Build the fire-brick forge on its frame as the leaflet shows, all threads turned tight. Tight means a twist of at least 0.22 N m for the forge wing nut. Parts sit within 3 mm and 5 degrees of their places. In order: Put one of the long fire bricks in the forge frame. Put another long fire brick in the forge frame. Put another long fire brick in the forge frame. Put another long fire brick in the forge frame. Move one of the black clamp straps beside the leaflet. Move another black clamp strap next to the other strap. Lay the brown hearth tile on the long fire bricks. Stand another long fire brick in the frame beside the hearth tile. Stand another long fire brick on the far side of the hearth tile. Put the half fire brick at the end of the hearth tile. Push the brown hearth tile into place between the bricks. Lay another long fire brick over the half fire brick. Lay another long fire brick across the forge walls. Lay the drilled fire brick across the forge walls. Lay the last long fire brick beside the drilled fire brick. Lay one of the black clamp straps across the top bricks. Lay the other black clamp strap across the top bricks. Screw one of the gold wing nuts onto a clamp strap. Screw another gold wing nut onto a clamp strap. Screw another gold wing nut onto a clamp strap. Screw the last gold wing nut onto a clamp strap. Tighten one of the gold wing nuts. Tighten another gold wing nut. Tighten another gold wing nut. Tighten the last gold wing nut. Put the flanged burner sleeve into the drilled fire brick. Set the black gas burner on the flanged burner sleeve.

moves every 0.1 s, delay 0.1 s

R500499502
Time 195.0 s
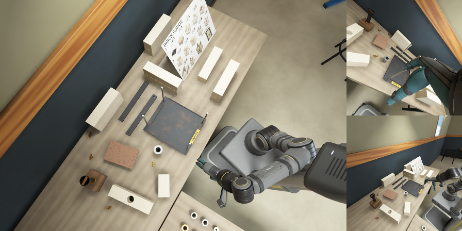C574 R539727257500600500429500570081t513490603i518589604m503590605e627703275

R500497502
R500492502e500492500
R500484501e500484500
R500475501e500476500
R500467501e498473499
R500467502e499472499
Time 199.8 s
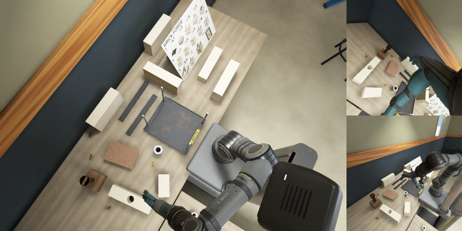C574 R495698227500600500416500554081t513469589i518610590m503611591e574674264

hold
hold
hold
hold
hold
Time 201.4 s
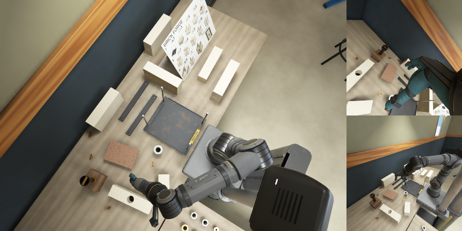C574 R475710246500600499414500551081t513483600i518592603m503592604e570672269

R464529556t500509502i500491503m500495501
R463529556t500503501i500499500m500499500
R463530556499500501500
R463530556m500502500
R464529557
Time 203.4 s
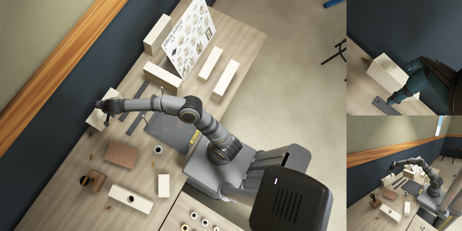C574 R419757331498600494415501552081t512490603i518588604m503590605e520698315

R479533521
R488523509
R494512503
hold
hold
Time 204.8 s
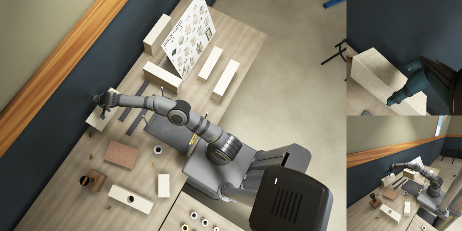C574 R410770342496600494415500552081t512490603i518588604m503590605e511714316

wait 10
R501506501t500505501i500498501m500498500
R501511501t500512501i500493501m500493500
R501515501t500516501i500488501m500488500
R501514501t500513500i500488500m500488500
Rt500511500i500490500m500488500
R501505500i500491500m500488500
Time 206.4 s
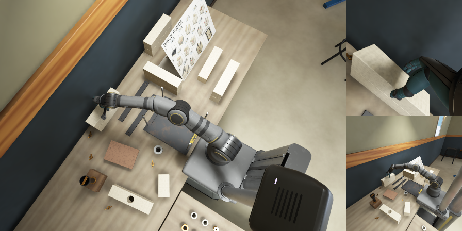C574 R410774343496600494415500552060t513505604i518576606m503579605e511715316

Rt500507500i500498500m500501500
Rt501518498i500491500m500498500
Rt502530494i500485499m500495499
Rt502531494i499482499m500492499
Rt503531492i499479497m500489498
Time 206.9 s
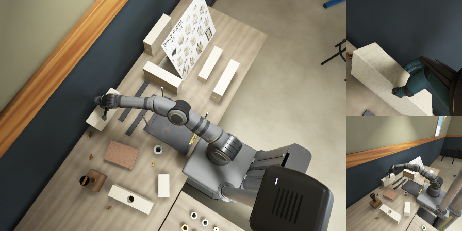C574 R410775342496600494415500552052t512510604i518574606m503575605e511715317

hold
Rt503531492
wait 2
Rt502527494i500480498m500490499
R500495500t502525495i500482499
R500486500t502524495m501491499
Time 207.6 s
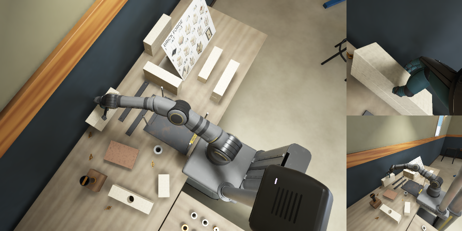C574 R410775343496600494415500552051t513511604i518574605m503575605e511716317

R503470501t502523496i500483499
R507452502
R513437503m500491499e515472502
R518430503t502525495e519469503
R521427503
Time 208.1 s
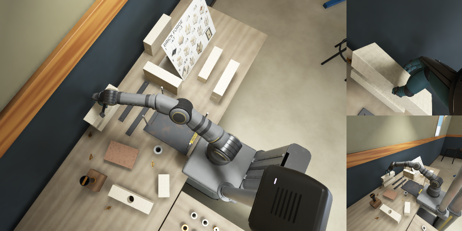C574 R412761343496600494415500553051t512510605i518574605m504574605e513710316

R523427504t502527494i499482498m500491499
R524428504500499500500t502528494i499481498
R524430504
R522435504t503528494
R519444503
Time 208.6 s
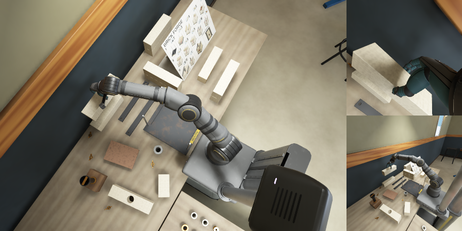C574 R421733344496600494415500552051t512510605i518573605m504574605e521699316

R515459502
R509475502
hold
hold
hold
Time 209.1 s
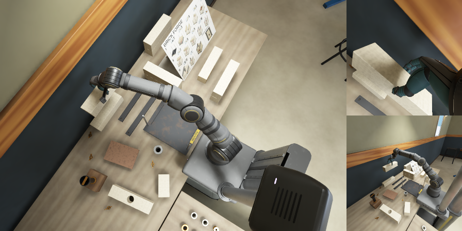C574 R425721345496600494414500552051t513510605i518574605m504574605e523695315

R501498500
hold
hold
hold
R502499500
hold
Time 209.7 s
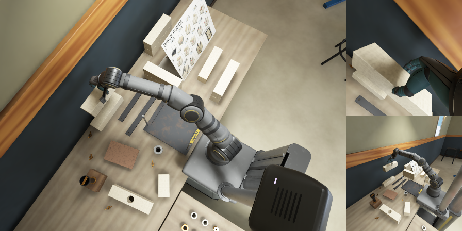C574 R425721345496600494414500552051t513510605i518574605m504574605e523695314

hold
hold
hold
B497499500
B490497500
R502497500 B479493500
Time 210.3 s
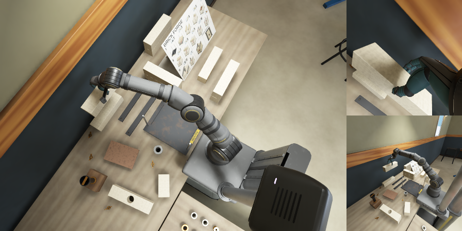C574 R425721345496600494414500552051t513510605i518574605m504574605e524695315

B468490500
B457487500
B449484499
B442482499
B437480500
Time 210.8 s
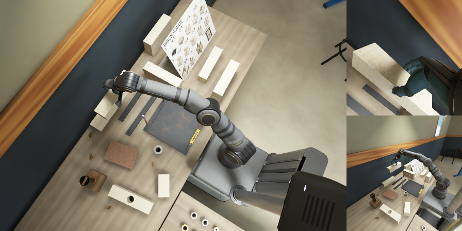C574 R443721340496600494414500552051t513510605i518574605m504574605e542695310

B434479500
B434479500
B435480499
B438481499
B443482500
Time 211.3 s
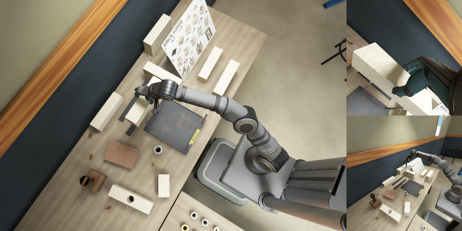C574 R474721333496600494415500552051t513510605i518574605m504574605e575695302

B451485500
B459487500
B469491500
B480494500
hold
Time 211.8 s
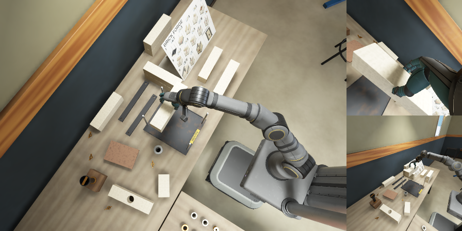C574 R502721327496600494415500552051t513510605i518574605m504574605e600695296

hold
hold
R497512502 B499500500
R496525503
R492543506
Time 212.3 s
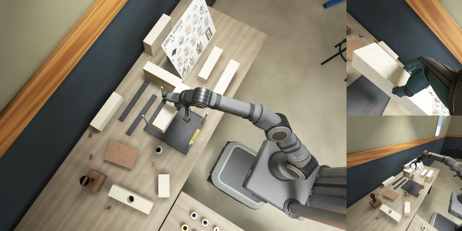C574 R503721326496600494415500552051t513510605i518574605m504574605e602695296

R488553507
R486560508
R487562508
R487563508
R486563508
